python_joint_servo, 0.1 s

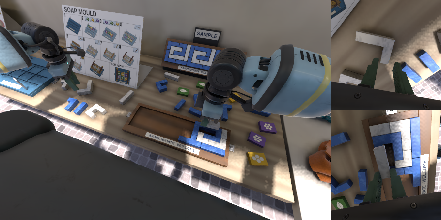R joints 115 15 -93 98 90 -87 -11, 455 -11 937, 1 0 -100, -100 -7 -1, 18. L joints 114 81 -95 90 -90 84 -47, 447 557 920, 0 0 -100, -83 -56 -1, 30. Torso joints 426. Base. Head 21 53. Camera 173 26 1327, 56 21 -80, 36 -93 0
right.servo_j([2.012, 0.269, -1.630, 1.719, 1.568, -1.515, -0.190])
right.gripper.move(0.018)
left.servo_j([1.988, 1.414, -1.654, 1.577, -1.578, 1.474, -0.815])
left.gripper.move(0.030)
torso.move(0.426)
base.move(0.000, 0.000, 0.000)
head.move(0.365, 0.926)

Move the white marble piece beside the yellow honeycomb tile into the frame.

right.servo_j([1.995, 0.268, -1.641, 1.751, 1.548, -1.504, -0.094])
right.gripper.move(0.009)
left.servo_j([1.989, 1.414, -1.653, 1.578, -1.579, 1.475, -0.814])
